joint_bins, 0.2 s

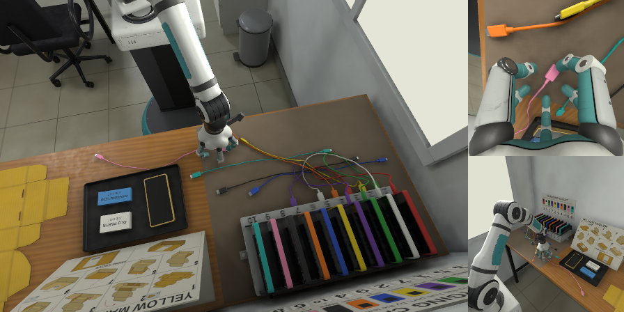R joints -20 40 99 -4 43 53, 578 175 840, -1 -6 -100, 87 -49 2, 60, tips 0 -36 146, 39 -14 145, 22 31 146, -23 32 146, -37 -12 146. Torso joints 654. Base. Camera 937 183 1599, -38 6 -92, 20 98 -2

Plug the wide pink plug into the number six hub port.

130 127 129 134 126 121 84 128 131 128 128 128 128 127 126 128 129 127 128 130 128 128 128 128 128 128
